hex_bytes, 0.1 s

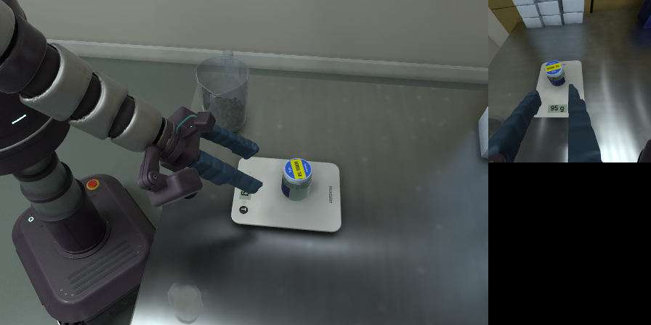R 7 640 440, 75 67 0, 1 -2 -100, 68. Camera 1503, -1 79 61, 100 1 0

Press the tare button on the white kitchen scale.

78A8097BF7E180782169E
